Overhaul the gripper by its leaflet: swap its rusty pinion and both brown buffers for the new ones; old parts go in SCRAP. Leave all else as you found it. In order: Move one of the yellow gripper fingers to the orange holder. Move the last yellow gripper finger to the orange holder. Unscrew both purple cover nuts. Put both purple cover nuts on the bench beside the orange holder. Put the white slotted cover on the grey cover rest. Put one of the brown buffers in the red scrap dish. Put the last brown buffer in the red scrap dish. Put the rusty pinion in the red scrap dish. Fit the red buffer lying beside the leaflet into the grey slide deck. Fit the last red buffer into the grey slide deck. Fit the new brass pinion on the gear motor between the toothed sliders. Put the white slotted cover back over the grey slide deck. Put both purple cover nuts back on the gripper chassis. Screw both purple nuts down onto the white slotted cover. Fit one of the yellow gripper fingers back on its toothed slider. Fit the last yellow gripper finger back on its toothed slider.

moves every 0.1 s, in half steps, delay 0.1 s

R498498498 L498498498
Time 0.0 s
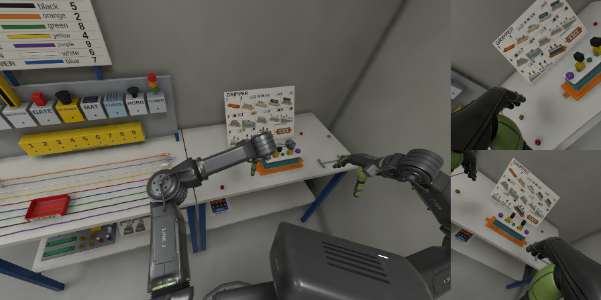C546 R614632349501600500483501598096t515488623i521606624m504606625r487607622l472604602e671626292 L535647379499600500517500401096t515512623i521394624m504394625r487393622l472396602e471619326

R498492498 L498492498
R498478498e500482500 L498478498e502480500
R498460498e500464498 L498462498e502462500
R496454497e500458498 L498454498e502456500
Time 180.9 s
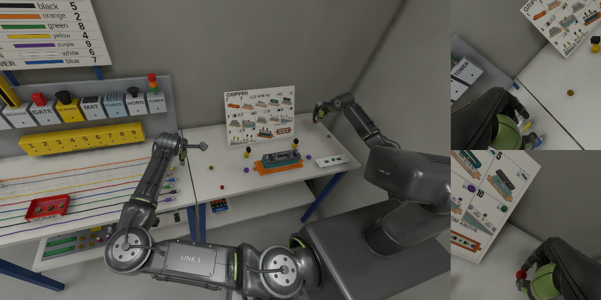C546 R640665475500600501489499599003t515535624i515561626m507545565r490542558l478541552e671637385 L470656385500600501503501400014t515474625i515432625m507457574r490460566l479461559e459619288

hold
hold
hold
hold
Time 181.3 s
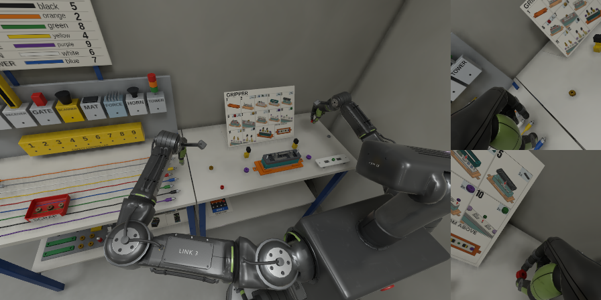C546 R638667477500600500489500599003t515535624i515561626m507545565r490542558l478541552e672638385 L469658387500600500503500400014t515474625i515432625m507457574r490460566l479461559e459619288

hold
hold
R492498485 L513500496500498500500t500498500i500501500
R483496467500498500500 L529502492500494500500t501493499i501506499m500500499r500500498l500500499
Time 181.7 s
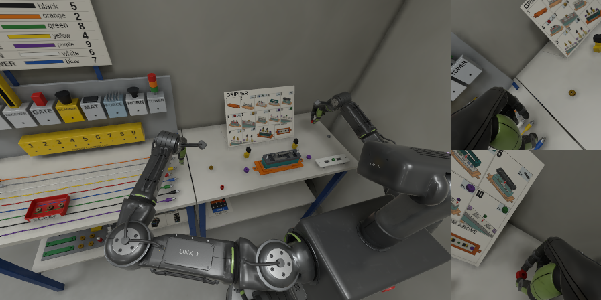C546 R638667477500600500489500599003t515535624i515561626m507545565r490542558l478541552e671638385 L469658387500600500503500400014t515474625i515432625m507457574r490460566l479461559e459619289

R466498444500494500500 L556508490500490500500t500498500i500503500m499500501r499500500l500501500
R447500423500492500500 L580514490500486500500t500496499i500504499m499500500r500500499l500500499
R438502412500492500500 L595518490500484500500t499502500i499499500m500500501r500500501l500500501
R435500408500490502500 L601518488500482500500t500501500
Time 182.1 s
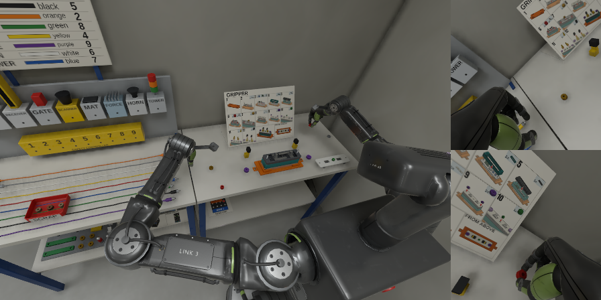C546 R631667466500600500486500599003t515535624i515561626m507545565r490542558l478541552e677641382 L480660386500600500510500400008t515470624i516436625m506457574r490460566l479461559e459619289

R433500405498490502500 L603518489500482500500
R433500405498490500500 L599522488500482500500e512490556
R433500405498490500500 L582532490500484500500
R435500408498492500500e492506503 L564544491500488500500
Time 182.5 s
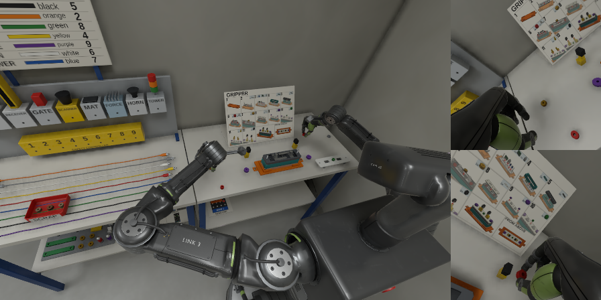C546 R618667448500600501480499598003t515535624i515561626m507545565r490542558l478541552e680645379 L500664384500600500521500402010t515471624i515435625m507457574r490460566l479461560e461618299

R441510419498492500500 L537564493
R451518434 L515574496
R470532457498496500500t500508498i502491497 L505576497
R487542480 L500568498
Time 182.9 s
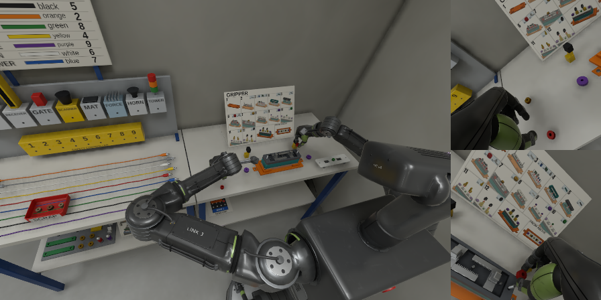C546 R604670428500600500474500596003t515535624i515561626m507545565r490542558l478541552e679648379 L511678383500600500528500404010t515471624i515435625m507457574r490460566l479461560e463623306

R497536493 L500550498
R500522498 L502526498e501506504
R502510500 L502508498
hold
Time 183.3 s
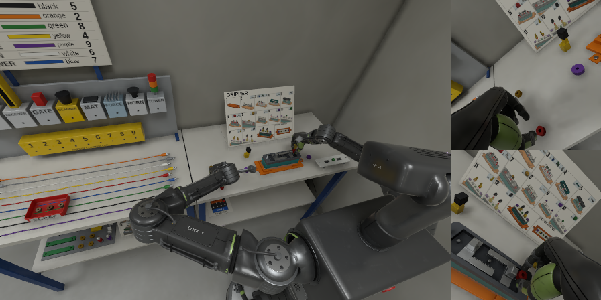C546 R602677425500600500472501596004t514534625i516560625m507545565r490542558l478541552e679652378 L511690383500600500528500404010t515471624i515435625m507457574r490460566l479461560e463627307

L500498498
hold
hold
R505498497
R507498495t502509498i500492498
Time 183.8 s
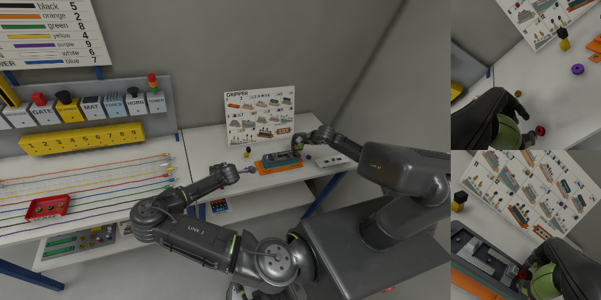C546 R603678425500600499473501596004t514534625i516560625m507545565r490542558l478541552e679652378 L511690383500600500528500404010t515471624i515435625m507457574r490460566l479461560e463627307

R505502495
R499506496
R494506497
R494500497
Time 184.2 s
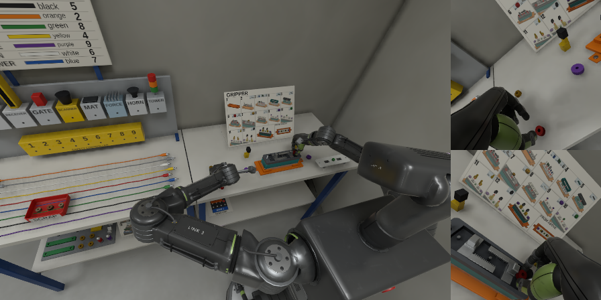C546 R603679425500600500473501596004t515534625i515561626m507545565r490542558l478541552e680652377 L511690382500600500528500404010t515471624i515435625m507457574r490460566l479461560e463627307

hold
hold
R502496498
R504494499
hold
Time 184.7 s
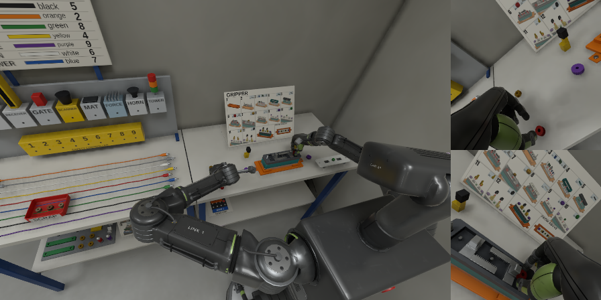C546 R602679425500600499473501596004t515534625i515561626m507545565r490542558l478541552e679652378 L511690383500600500528500404010t515471624i515435625m507457574r490460566l479461560e463627307

hold
hold
R502500498
R502504498
R502506498
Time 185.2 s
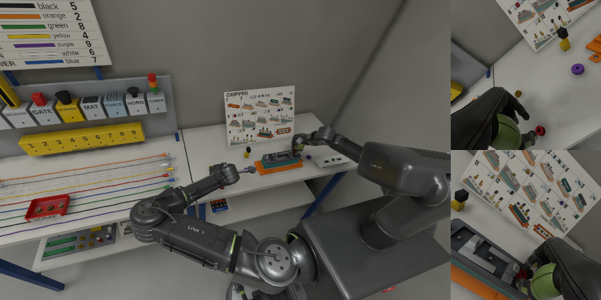C546 R603679425500600500473501596004t515534625i515561626m507545565r490542558l478541552e679652378 L511690383500600500528500404010t515471624i515435625m507457574r490460566l479461560e463627307

R502504498
R500502500
R500500500
hold
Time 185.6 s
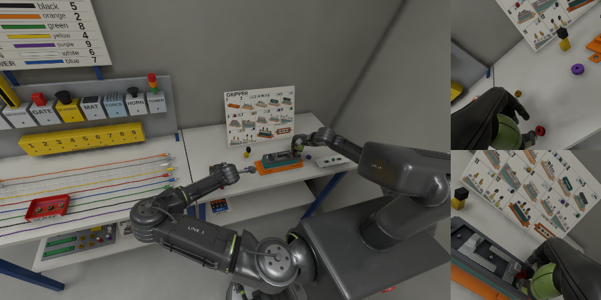C546 R603680425500600499473501596004t515534625i515561626m507545565r490542558l478541552e680653377 L511690383500600500528500404010t515471624i515435625m507457574r490460566l479461560e463627307

R502500498
R503500496
R501500496
hold
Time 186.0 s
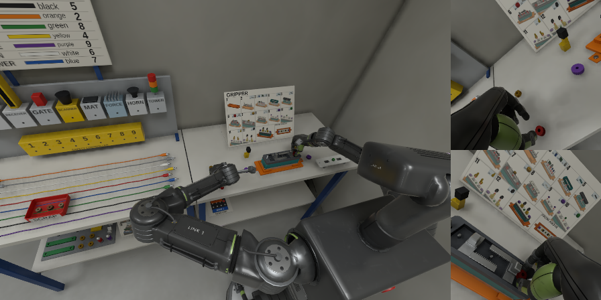C546 R603680425500600499473501596004t515534625i515561626m507545565r490542558l478541552e680653377 L511690383500600500528500404010t515471624i515435625m507457574r490460566l479461560e463627307

R498498500
R500498500
R502498500
R502500498
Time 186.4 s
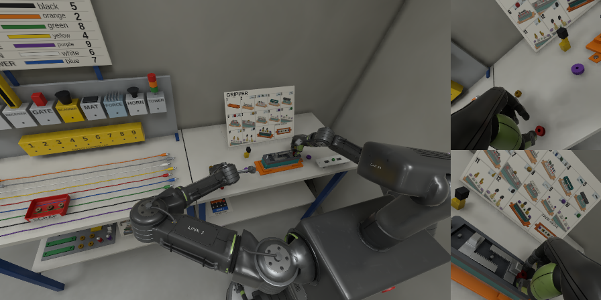C546 R603681425500600499473501596004t515534625i515561626m507545565r490542558l478541552e679653377 L511690383500600500528500404010t515471624i515435625m507457574r490460566l479461560e463627307

R502502498
R500502498
hold
R500500498
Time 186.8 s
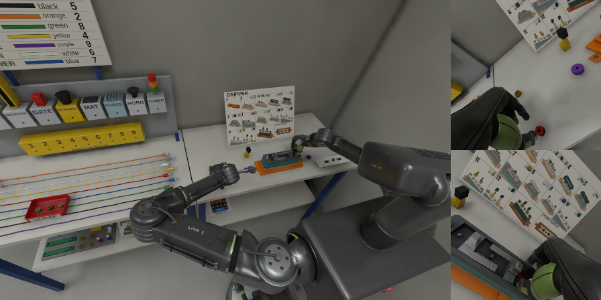C546 R603681425500600499473501596004t515534625i515561626m507545565r490542558l478541552e680653377 L511690383500600500528500404010t515471624i515435625m507457574r490460566l479461560e463627307

hold
hold
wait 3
R500500498
hold
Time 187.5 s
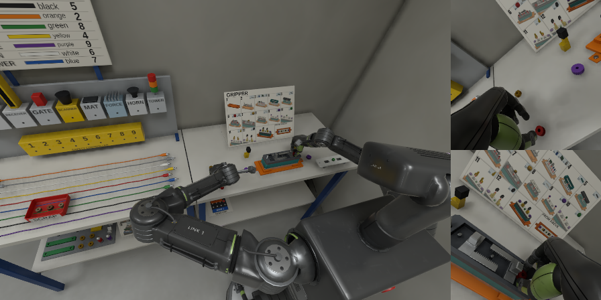C546 R603681425500600499473501596003t515534625i515561626m507545565r490542558l478541552e680653377 L511690383500600500528500404010t515471624i515435625m507457574r490460566l479461560e463627307

hold
Rt501504499i501496499
Rt500501500i500499500
Rt500498500i500502500
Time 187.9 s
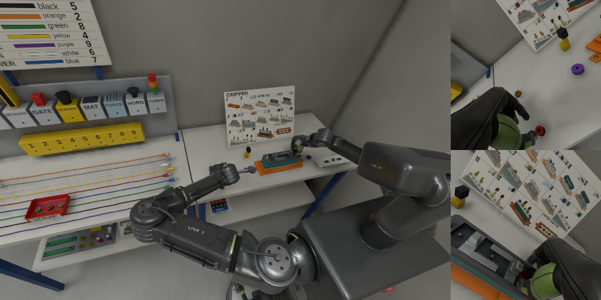C546 R603682425500600499473501596004t515534625i515561626m507545565r490542558l478541552e680653377 L511690383500600500528500404010t515471624i515435625m507457574r490460566l479461560e463627307

Rt500496500i499504500
hold
hold
Rt500495500
Rt500494501i499505500
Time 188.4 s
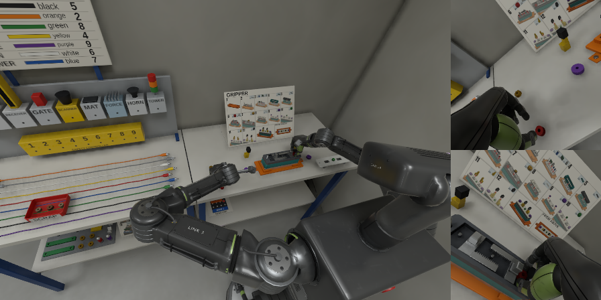C546 R603682425500600499473501596004t515534624i515562625m507545565r490542558l478541552e680654377 L511690383500600500528500404010t515471624i515435625m507457574r490460566l479461560e463627307

Rt500493501
Rt500493502i499506501
R502496498t500492502i499508502
R500494498t500491502
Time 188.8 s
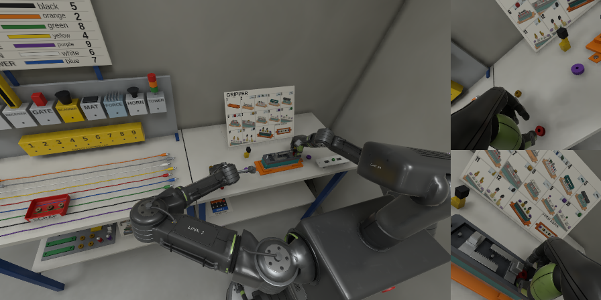C546 R603682425500600500473501596004t515534624i515561625m507545565r490542558l478541552e680654377 L511690383500600500528500404010t515471624i515435625m507457574r490460566l479461560e463627307

R500492500t500488502i499510501
R500488500t500487502i498511501
R500484498t500484501i498513501m500500502r500499503l500499502
R500478498t500483501i498514501m499501504r500499504l501497503
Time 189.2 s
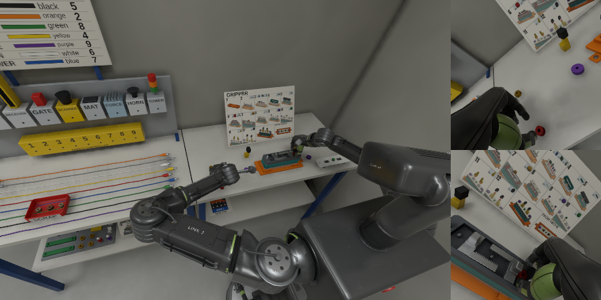C546 R603681425500600499473501596004t515534624i516561624m507545565r490542558l478541552e679653377 L511690383500600500528500404010t515471624i515435625m507457574r490460566l479461560e463627307

R500474498t500482502i498515502m499499507l500498505
R502476498t500482502i498517502m500500504
R502478498t499481502i497518502r500500502l500500503
Rt500501500i500498500m500500502r500500502l500501503
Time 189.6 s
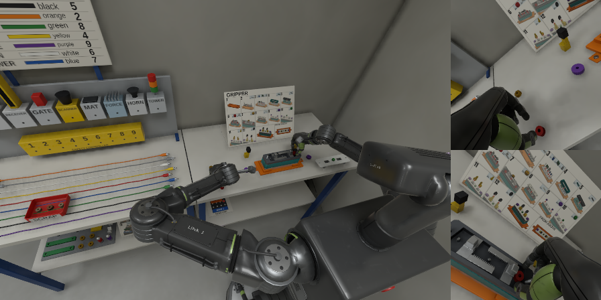C546 R603677425500600500473500596022t515521625i515573626m506544571r490541562l478539557e679652378 L511690383500600500528500404010t515471624i515435625m507457574r490460566l479461560e463627307

R500496498t500509500i501490500m500499504r500500502l501500502
Rt500511499i501489499m500500502r500500502
Rm500500502r500500502
R500496498 L502500498
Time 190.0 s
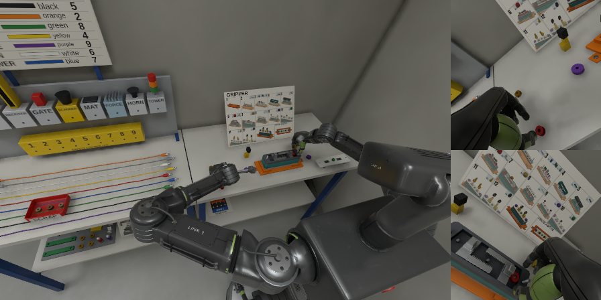C546 R603676425500600500473501596017t515524625i515569626m507544573r490541564l479539559e679651378 L511690383500600500528500404010t515471624i515435625m507457574r490460566l479461560e463627307

R500486498i500499500r500499501 L503504496
R506472499502498502500e506482503 L503512494
R522454503500496502500 L505522495500498500500
R543444508500492500500 L507528495
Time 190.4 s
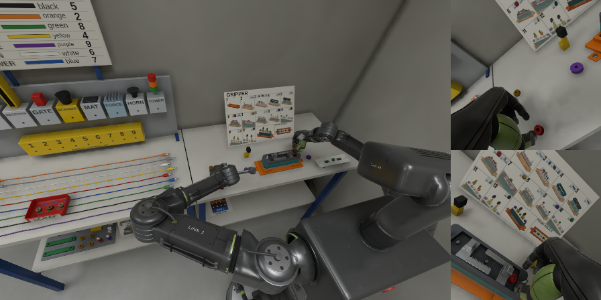C546 R603673425500600500472500596013t515527624i515566625m507544574r490540566l479539559e679649379 L511692382500600500528500404010t515471624i515435625m507457574r490460566l479461560e463628308

R573450513500488500500 L505526495
R594458518500484502500 L503520496
R598464518498484502500 L502512498
R588468517498484502500 L500506498t500496500i500503500
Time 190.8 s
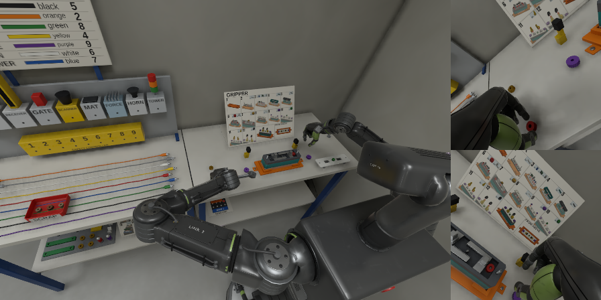C546 R617663428500600500464500593013t515527624i515566625m507544574r490540566l479539559e690643374 L512697382500600500529500404010t515471624i515435625m507457574r490460566l479461560e464631309

R563478511500488502500
R536486505 Lt500496500i501504500
R514492500500498500500 Lt500496500i501504500
R502496498 Lt500498500i500501500
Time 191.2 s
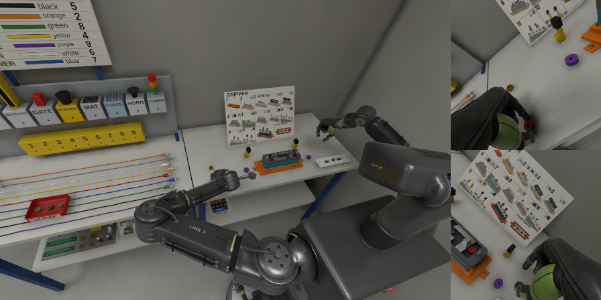C546 R632658431499600499456500590013t515527624i515566625m507544574r490540566l479539559e698640367 L512698381500600500529500404006t515468624i515437625m507457574r490460566l479461560e464631309

Lt500495498i500505498m500500498r500500497l500500498
Lm500500497
Lt501493498i501507498m500500497r500500497l501500497
Li501506499m500500497r500500497
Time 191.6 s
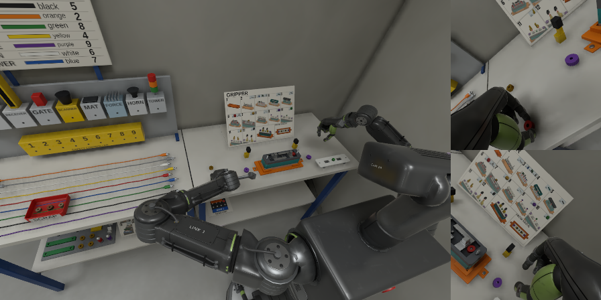C546 R632658431499600499456500590013t515527624i515566625m507544574r490540566l479539559e699639367 L512698382500600500529500404004t515467624i515439625m507457573r490460564l479461558e464631309

Lm500500497r500500497l501499498
Lm500500497r500500497l500500498
Lt501493498m500500497r500500497l500500498
R498496498 Li501507498m500500497r500499498l500500498
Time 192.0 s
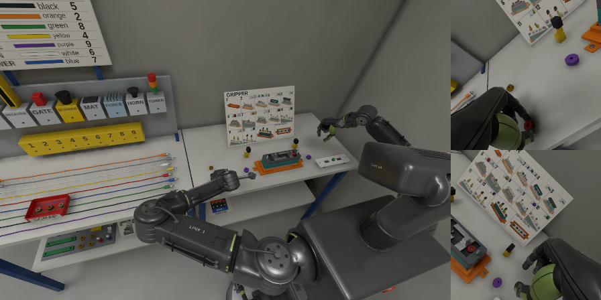C546 R632658431499600499456500590013t515527624i515566625m507544574r490540566l479539559e699639367 L512698381500600500529500404004t515466624i516439625m507457569r490460561l479460556e464631309

Lm500500497r500499498l500499498
hold
R500498498
Lm500499499r500499499l500499499
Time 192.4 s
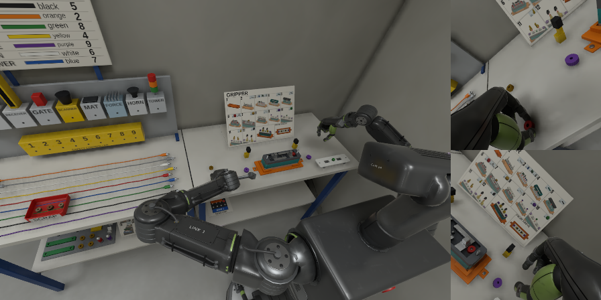C546 R632657431499600499456500590013t515527624i515566625m507544574r490540566l479539559e698639367 L512698381500600500529500404003t515466624i516439625m507456565r490459558l479460553e464631309

L500490500
L500480498
L500456498
L498432498
L500416498e495462493
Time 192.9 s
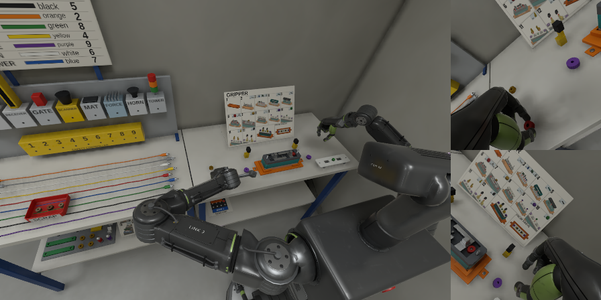C546 R632658431499600499456500590013t515527624i515566625m507544574r490540566l479539559e699639367 L512694382500600500529500404004t515466624i516439625m507455565r490458558l478459552e463629308

Re500498500 L500410498e497456493
L506412503e502458502
L515420508
L535440521500500500500
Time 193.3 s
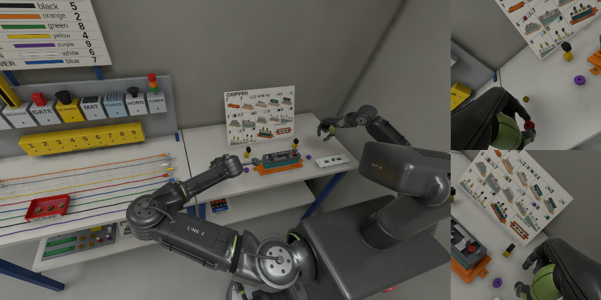C546 R632658431499600499456500590013t515527624i515566625m507544574r490540566l479539559e699639367 L513675382500600500529500404004t515466624i516439625m507455565r490458558l478459552e463621307

L562468535
L580488548
L591496554e558488597
L595498554e569488595
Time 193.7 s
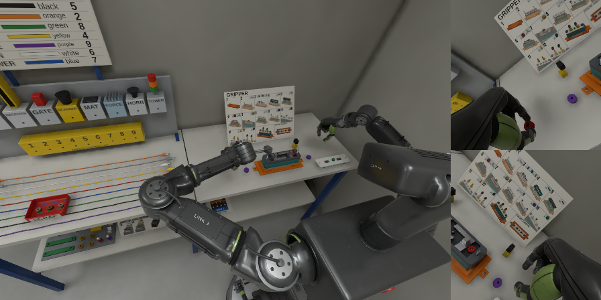C546 R632657431499600499456500590013t515527624i515566625m507544574r490540566l479539559e698640367 L524667389500600500529500404004t515466624i516439625m507455565r490458558l478459552e469617321

L595500554e578494590
L595502554e583500583
L595500554e584500573
L593500554e586502563
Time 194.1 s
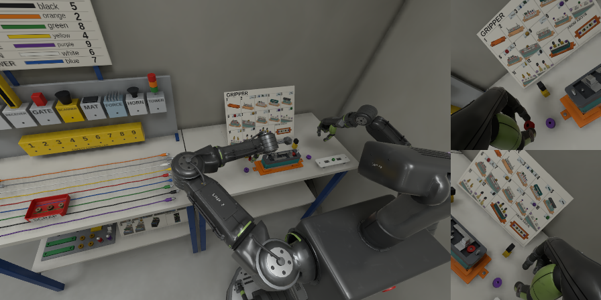C546 R632658431499600499456500590013t515527624i515566625m507544574r490540566l479539559e699639367 L545667402499600499529500404004t515466624i516439625m507455565r490458558l478459552e486615341

L591500554e589504555
L582506548e582508544
L565516538502500498500e568514532
L541530522
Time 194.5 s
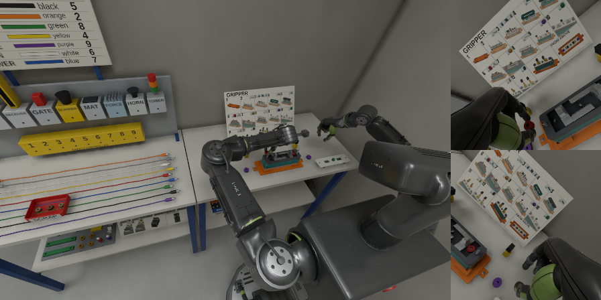C546 R632658431499600499456500590013t515527624i515566625m507544574r490540566l479539559e699639367 L565668415499600499529500404004t515466624i516439625m507455565r490458558l478459552e505616353

L517540509
L502538502
L498524498
L498510498
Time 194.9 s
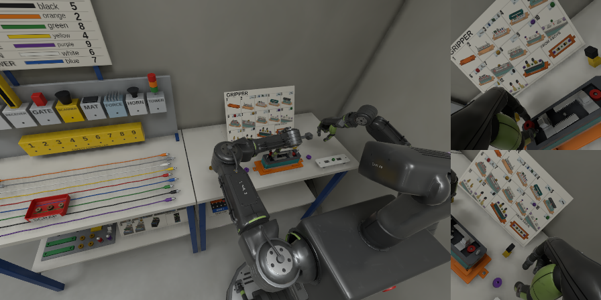C546 R632658431499600499456500590013t515527624i515566625m507544574r490540566l479539559e699639367 L571676418500600500529500404004t515466624i516439625m507455565r490458558l478459552e511621356

L498502498
hold
hold
hold
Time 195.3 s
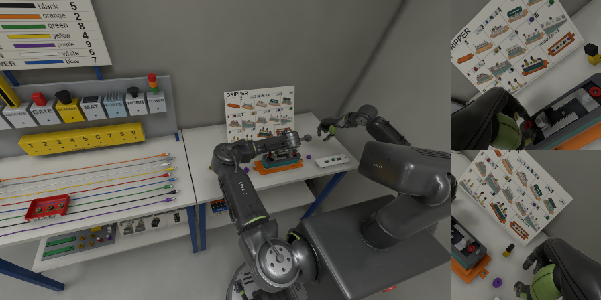C546 R632658431499600499456500590013t515527624i515566625m507544574r490540566l479539559e699639367 L571678418500600500529500404004t515466624i516439625m507455565r490458558l478459552e511622356

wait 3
L497496495
hold
L498498498
hold
hold
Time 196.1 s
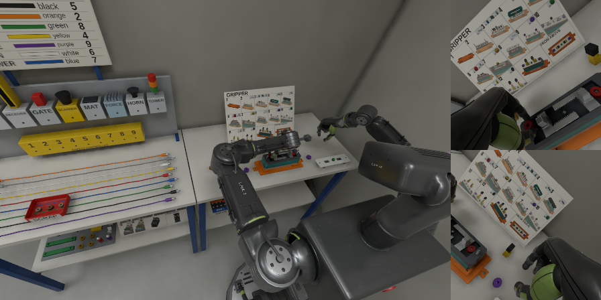C546 R632658431499600499456500590013t515527624i515566625m507544574r490540566l479539559e699639367 L570678418500600500529500404004t515466624i516439625m507455565r490458558l478459552e511622356

L503500494
L505502491
L505502491
L503502492
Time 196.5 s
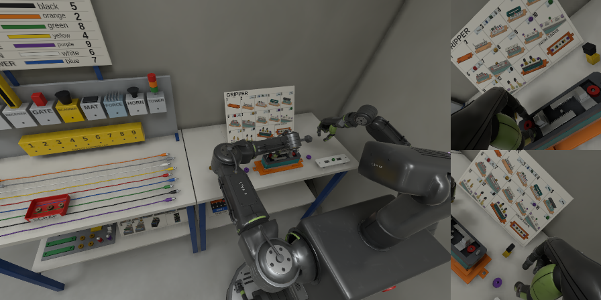C546 R632658431499600499456500590013t515527624i515566625m507544574r490540566l479539559e699639367 L571678417500600500529500404004t515466624i516439625m507455565r490458558l478459552e511622356

L501504496
L498504498
L498502498
L498500498
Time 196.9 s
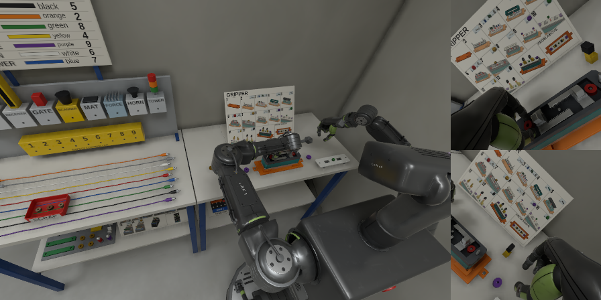C546 R632658431499600499456500590013t515527624i515566625m507544574r490540566l479539559e699639367 L572679417500600500529500404004t515466624i516439625m507455565r490458558l478459552e512623356

L498500500
hold
L501498496t502494499r499499499
L499498494
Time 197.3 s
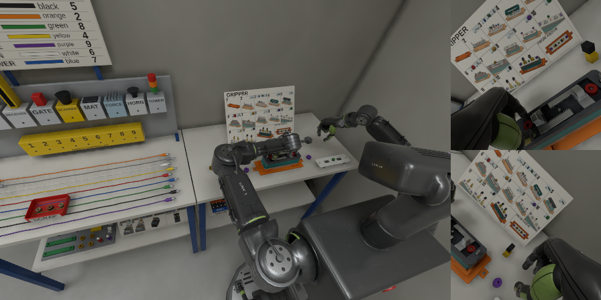C546 R632658431499600499456500590013t515527624i515566625m507544574r490540566l479539559e699639367 L572680417500600500529500404004t515466624i516439625m507455565r490458558l478459552e512623356

hold
L496500497
L498500500
hold
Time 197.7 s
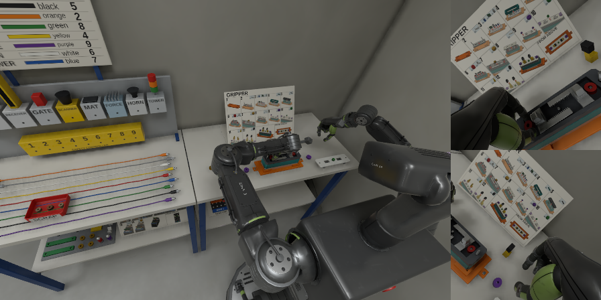C546 R632658431499600499456500590013t515527624i515566625m507544574r490540566l479539559e699639367 L572680417500600500529500404004t517466624i516439625m507455565r490458557l478459552e512623356

L500498498
L500500498
L498502498
L498502498
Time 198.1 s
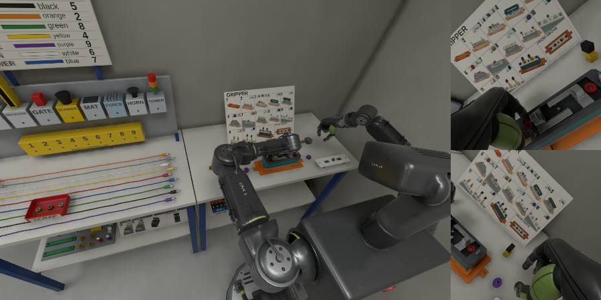C546 R632658431499600499456500590013t515527624i515566625m507544574r490540566l479539559e699639367 L572680417500600500529500404004t517466625i516439625m507455565r490458557l478459552e512623356

hold
L498498498
Lt500493498
hold
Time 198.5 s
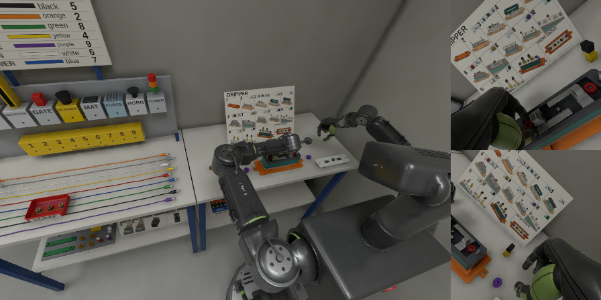C546 R632658431499600499456500590013t515527624i515566625m507544574r490540566l479539559e699639367 L572681417500600500529500404004t517466625i516439625m507455565r490458557l478459552e512623356

hold
hold
hold
L498502498t499496499i500504499
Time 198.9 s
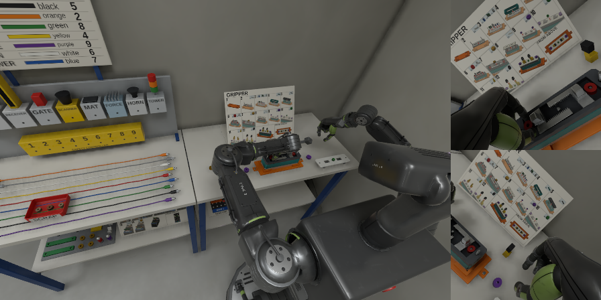C546 R632658431499600499456500590013t515527624i515566625m507544574r490540566l479539559e699639367 L572681417500600500529500404004t517466624i516439625m507455565r490458557l478459552e512623356

L498504498t500499500i500501500
L498504498t500502500i500498500
Lt501501500i500499500
L501498496t501502500i500499500
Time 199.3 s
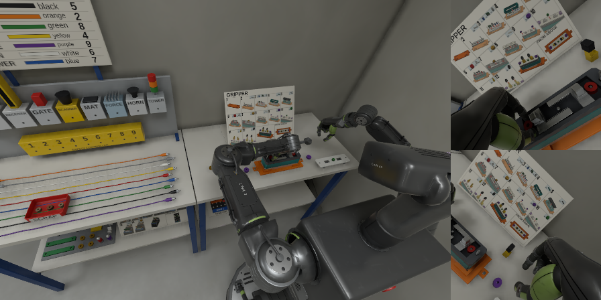C546 R632658431499600499456500590013t515527624i515566625m507544574r490540566l479539559e699639367 L572681417500600500529500404005t516467624i516438625m507455565r490458557l478459552e512624356

L501496496
L500492498t501503500i500498500
L498488498t500505500i500496500
L498482498
